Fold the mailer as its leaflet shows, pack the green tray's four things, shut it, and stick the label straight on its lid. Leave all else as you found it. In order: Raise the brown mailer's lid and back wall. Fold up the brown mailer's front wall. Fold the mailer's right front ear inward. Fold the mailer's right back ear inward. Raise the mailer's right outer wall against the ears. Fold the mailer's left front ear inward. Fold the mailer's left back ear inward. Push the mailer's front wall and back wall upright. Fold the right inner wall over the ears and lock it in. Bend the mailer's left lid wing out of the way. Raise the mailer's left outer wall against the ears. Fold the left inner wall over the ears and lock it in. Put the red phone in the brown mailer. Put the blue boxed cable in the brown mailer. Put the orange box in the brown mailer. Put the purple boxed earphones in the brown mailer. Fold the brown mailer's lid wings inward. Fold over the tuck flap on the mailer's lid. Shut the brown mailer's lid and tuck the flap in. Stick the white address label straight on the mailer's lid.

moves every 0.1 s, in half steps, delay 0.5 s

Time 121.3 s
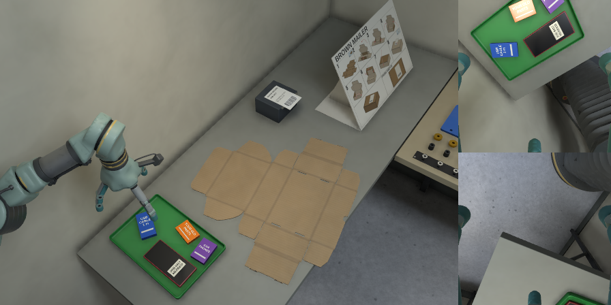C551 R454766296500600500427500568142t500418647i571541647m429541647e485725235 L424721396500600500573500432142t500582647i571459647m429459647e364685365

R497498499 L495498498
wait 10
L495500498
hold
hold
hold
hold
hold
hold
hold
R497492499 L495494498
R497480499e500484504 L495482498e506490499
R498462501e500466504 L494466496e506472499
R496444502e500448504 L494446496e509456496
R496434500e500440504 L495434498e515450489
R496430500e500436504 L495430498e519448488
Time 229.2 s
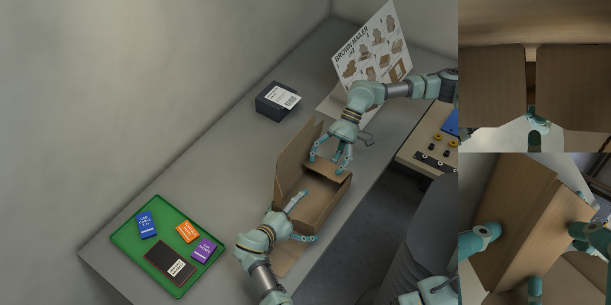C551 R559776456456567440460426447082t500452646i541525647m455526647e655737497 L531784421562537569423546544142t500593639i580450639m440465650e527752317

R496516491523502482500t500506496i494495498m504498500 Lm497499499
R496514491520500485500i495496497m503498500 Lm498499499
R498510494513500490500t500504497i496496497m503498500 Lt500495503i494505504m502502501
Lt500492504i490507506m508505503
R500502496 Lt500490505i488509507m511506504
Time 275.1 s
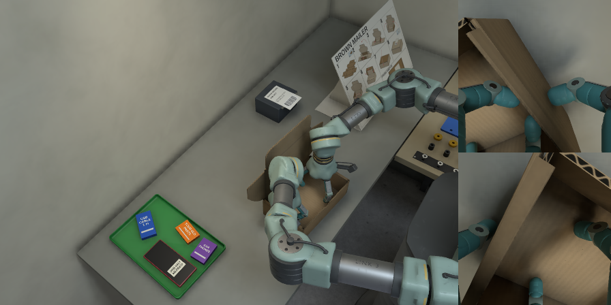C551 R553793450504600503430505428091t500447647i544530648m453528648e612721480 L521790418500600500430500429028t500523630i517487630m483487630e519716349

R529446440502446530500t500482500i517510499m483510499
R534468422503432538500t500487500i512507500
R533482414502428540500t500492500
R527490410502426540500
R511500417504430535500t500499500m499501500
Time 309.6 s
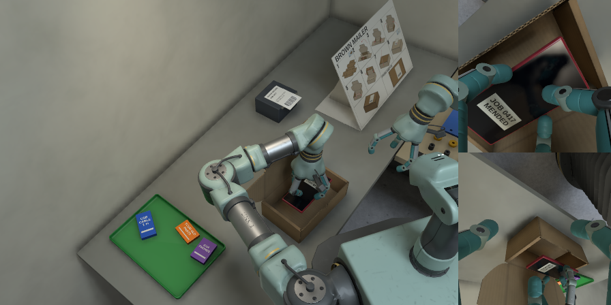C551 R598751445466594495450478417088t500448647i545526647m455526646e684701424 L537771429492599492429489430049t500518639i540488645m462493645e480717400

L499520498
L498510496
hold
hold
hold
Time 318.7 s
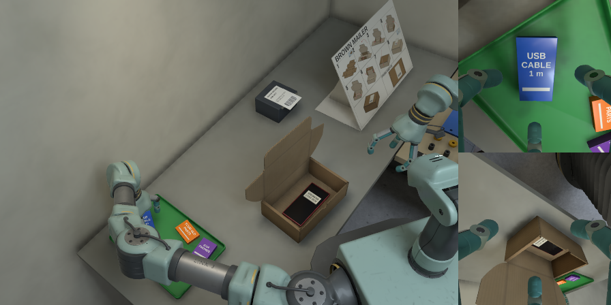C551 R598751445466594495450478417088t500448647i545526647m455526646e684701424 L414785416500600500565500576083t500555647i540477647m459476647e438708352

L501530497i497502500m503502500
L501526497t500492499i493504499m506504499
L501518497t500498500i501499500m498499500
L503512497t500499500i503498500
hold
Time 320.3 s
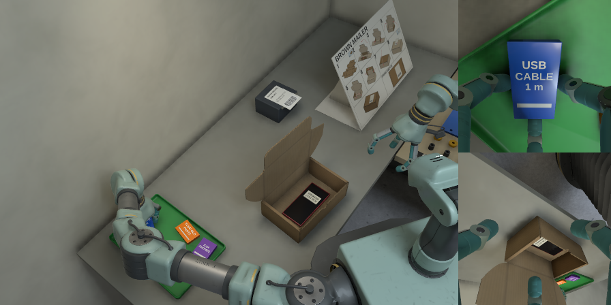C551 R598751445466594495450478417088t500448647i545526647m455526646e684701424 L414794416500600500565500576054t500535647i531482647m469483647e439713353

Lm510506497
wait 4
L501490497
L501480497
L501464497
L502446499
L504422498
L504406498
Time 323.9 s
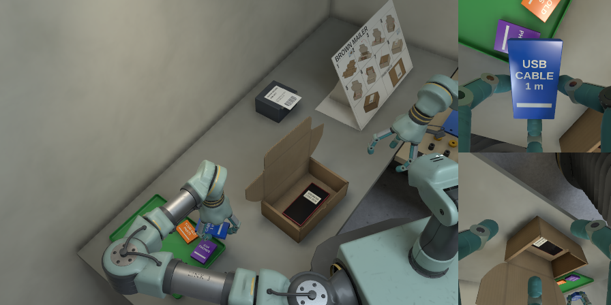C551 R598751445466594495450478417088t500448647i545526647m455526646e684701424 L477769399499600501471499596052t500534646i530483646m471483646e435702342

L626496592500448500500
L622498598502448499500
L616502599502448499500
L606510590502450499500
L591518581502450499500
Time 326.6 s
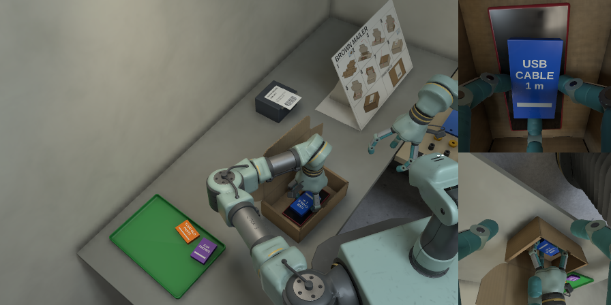C551 R598751445466594495450478417088t500448647i545526647m455526646e684701424 L543792436500600500404500528053t500535646i530483646m471484646e482725400

Li503499500m497498500
hold
Li502499500m498499501
hold
L499482498
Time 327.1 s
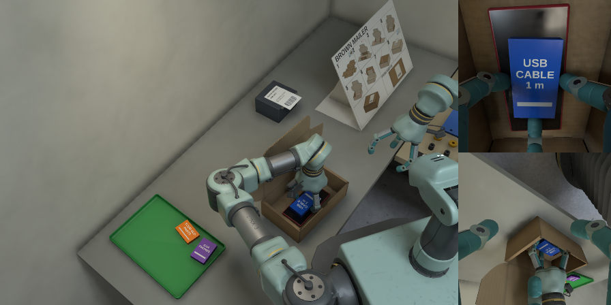C551 R598751445466594495450478417088t500448647i545526647m455526646e684701424 L542792436500600500404500528059t500539647i533481646m468482646e482725400

L499452498i499500501
L498424494i499501500m499499500
L493408490i499500500
L485412480t500501500
L474420470m501500500
L458430457
L443442444501502497500
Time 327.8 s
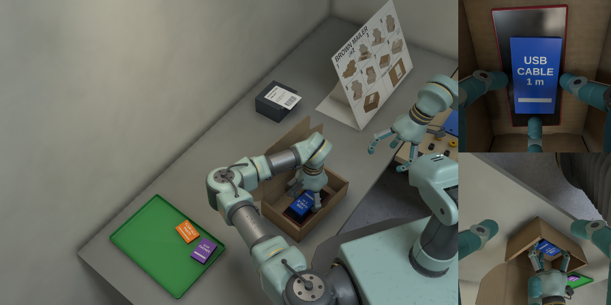C551 R598751445466594495450478417088t500448647i545526647m455526646e684701424 L543788436500600500404500528064t500539647i536480646m465480647e482724400

L428456428502502495500
L414468415504504494500
L400478403504504494500
L392486394505504496500
L387492392504504494500
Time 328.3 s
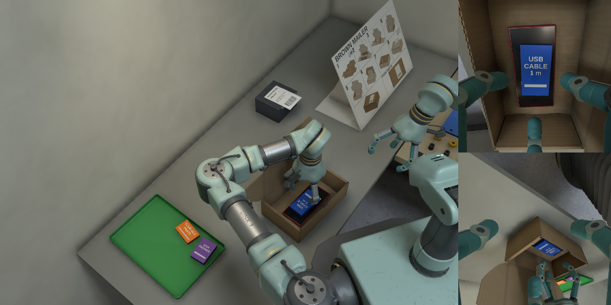C551 R598751445466594495450478417088t500448647i545526647m455526646e684701424 L538772432500600500404500528064t500540647i535480646m465480647e477713399

L384496395504504494500
L379498410504504494500
L376500429505506496500
L373500452505506496500t500509500i507496500m492496500
L372504474505506496500t500515500i513492500m487492500
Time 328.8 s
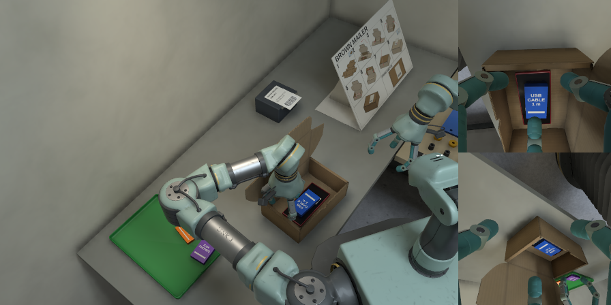C551 R598751445466594495450478417088t500448647i545526647m455526646e684701424 L520767415504600504405502530064t500540647i535480646m465480647e458710383

L367506498504504494500
L363508521504504494500t500508500
L359510542504504494500
L357512558507504495500
L360516564507504495500m499500500
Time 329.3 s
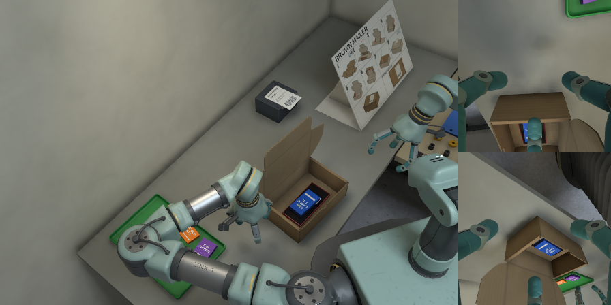C551 R598751445466594495450478417088t500448647i545526647m455526646e684701424 L496767400508599507406505534072t500545647i538478646m462478647e439711353

L371520564507504495500
L394530552505504496500
L423542539e505510522
L453542522
L476528510
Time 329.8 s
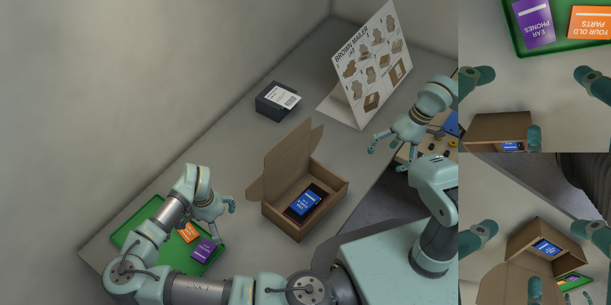C551 R598751445466594495450478417088t500448647i545526647m455526646e684701424 L469770406513599509407509537094t500555647i548472646m453472647e434710336

hold
hold
hold
hold
L502514499
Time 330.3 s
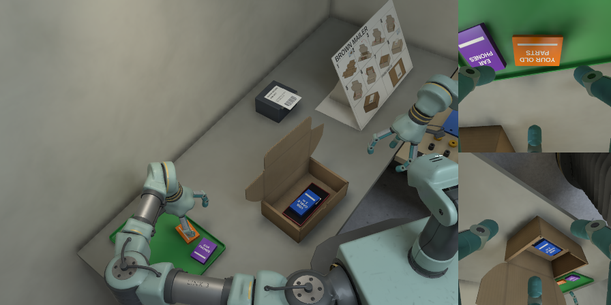C551 R598751445466594495450478417088t500448647i545526647m455526646e684701424 L451777415516598511408510539094t500555647i548472646m452473647e435712338

L502532499
L504548498
L504552498
L504550498
L502544499
L501536497
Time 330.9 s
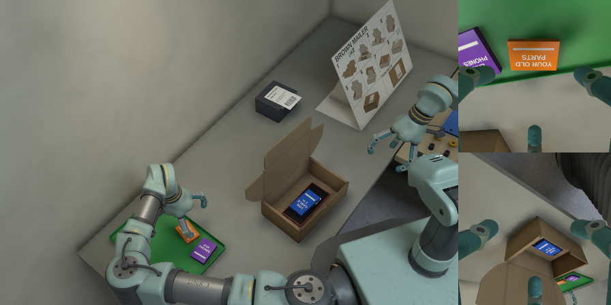C551 R598751445466594495450478417088t500448647i545526647m455526646e684701424 L450779416515598512408510539094t500555647i548472646m452473647e435712338

L501526497
L501518497
L502510499
L502506499
hold
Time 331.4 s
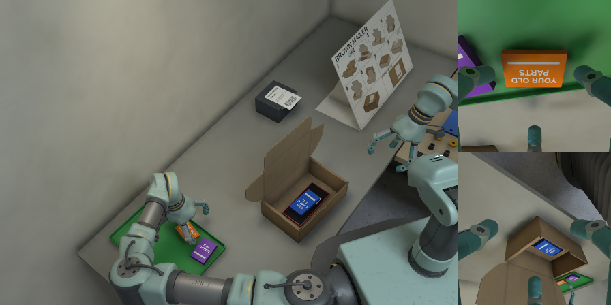C551 R598751445466594495450478417088t500448647i545526647m455526646e684701424 L450789416515598511408510539094t500555647i548472646m452473647e435717339

Lt500496500i496503501m504502500
Lt500488500i489507501m510506500
Lm510506500
Lt500489500i490506500m509505500
Lt500499500i497502500m502501500
Lt500496499i493505499m505503499
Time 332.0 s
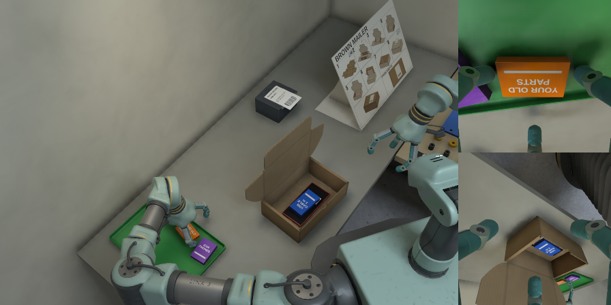C551 R598751445466594495450478417088t500448647i545526647m455526646e684701424 L450792416515598512408510539095t500555647i548472646m452473647e436719340

Lt500492498i488509498m509505498
Lm509505498
Lt500487498i486511497m510506497
Lt500487498i487513497m507504498
hold
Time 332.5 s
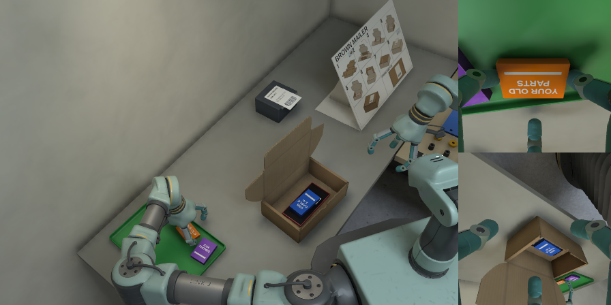C551 R598751445466594495450478417088t500448647i545526647m455526646e684701424 L450792416515598511408510538076t500546647i542475647m463479647e436719340

Li490515498m502501500
hold
hold
L501490497
L501480497
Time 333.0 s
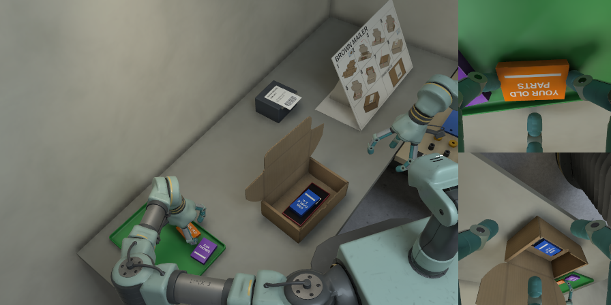C551 R598751445466594495450478417088t500448647i545526647m455526646e684701424 L450793416515598512408509539064t500544646i537474646m474485644e436719340

L501464497i490516497
L502446499
L502422499
L502408499
L501424497
L501452497i490516497
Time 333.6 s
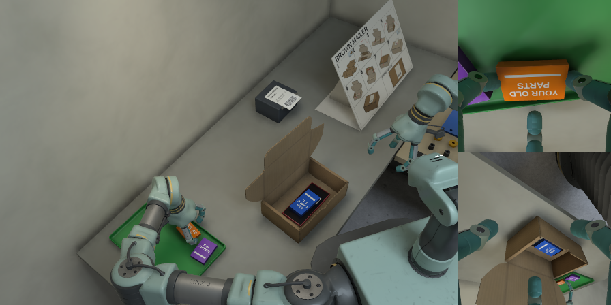C551 R598751445466594495450478417088t500448647i545526647m455526646e684701424 L450791416515598511408510539062t500544646i538474647m476486644e436718340

hold
hold
hold
L502498499
L507490497
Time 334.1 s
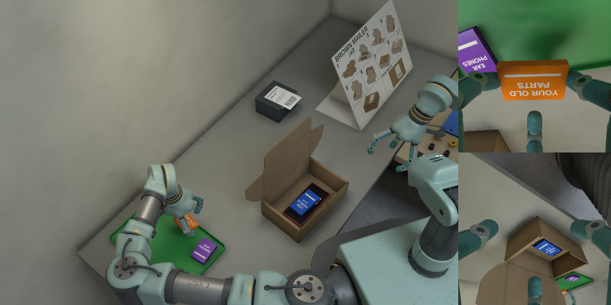C551 R598751445466594495450478417088t500448647i545526647m455526646e684701424 L450778415515598512408509539063t500544646i538474647m476486644e435713338

L518478490i491517497
L541468478
L567466463501498502500
L595470449
L620474436500496500500
L634478432500496500500
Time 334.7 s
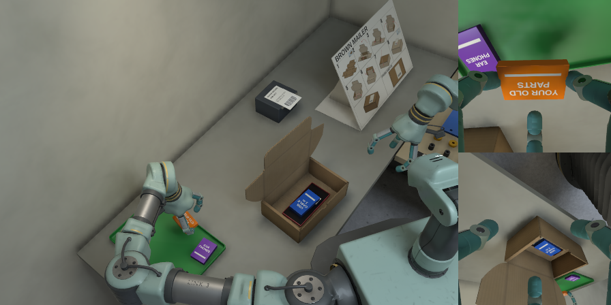C551 R598751445466594495450478417088t500448647i545526647m455526646e684701424 L451776415515598512408510539063t500544646i539475647m476486644e435712338

L640482436499494498500
L639484450499494498500e506500534
L638486467499494498500e511502561
L636488488e522502593
L635490510500496500500
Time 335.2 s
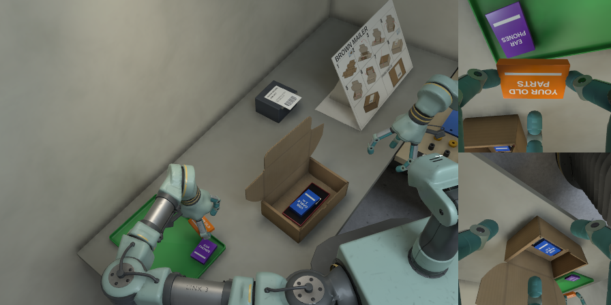C551 R598751445466594495450478417088t500448647i545526647m455526646e684701424 L466771407514598512408509537063t500544646i541476647m476486644e434711334

L630492536500496500500
L627494559500496500500
L625496579499496498500
L624496593499496498500
L619498601502496499500
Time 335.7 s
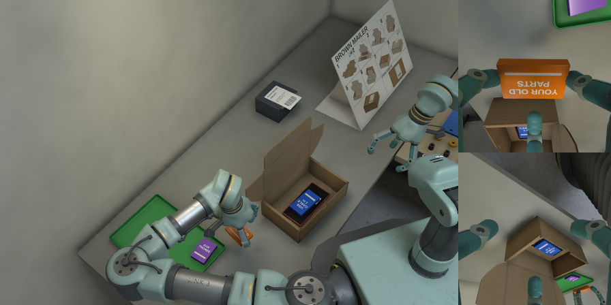C551 R598751445466594495450478417088t500448647i545526647m455526646e684701424 L494768400514598513406509534063t500544646i541476647m476486644e435711341

L615502601502496499500
L605510594502496499500
L592520585502496499500
L575534570502496499500
L559546557
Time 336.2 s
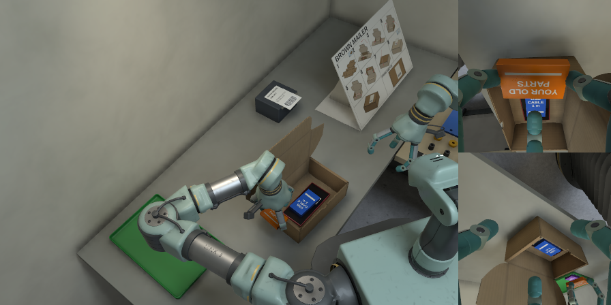C551 R598751445466594495450478417088t500448647i545526647m455526646e684701424 L519768414514598512405509531063t500544646i541476647m476486644e447713369

L543558545
L529570531
L515570520
L508560508
L501542502
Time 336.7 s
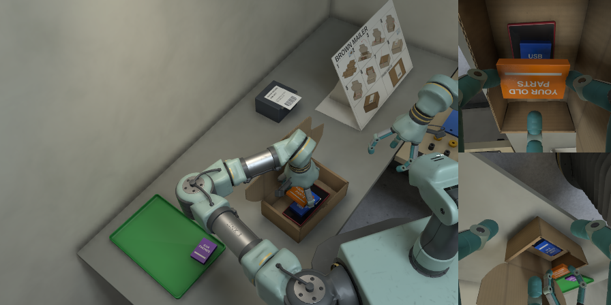C551 R598751445466594495450478417088t500448647i545526647m455526646e684701424 L538771432513598513405509529063t500544646i541476647m476486644e466716391

L499528498i488515497
L499516498
hold
hold
hold
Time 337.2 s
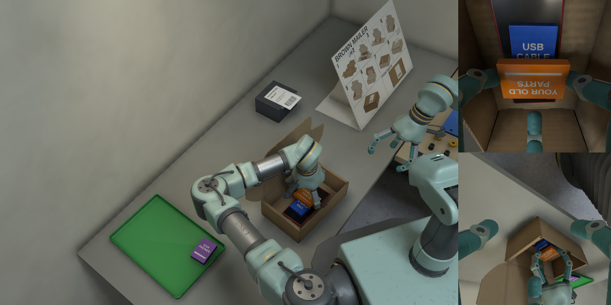C551 R598751445466594495450478417088t500448647i545526647m455526646e684701424 L543784437514598513405509528063t500544646i541476647m476486644e474725395

Lt500494499i494507499
Lt500499500i500500501
Lt500502500i501499500m499499500
Lt500503500i502499500m497498500
Lt500504500i503499500m496498500
Lt500507500i507497500m488493502
Lt500508500i508497500m482490502
Lt500504500i504499500m483490502
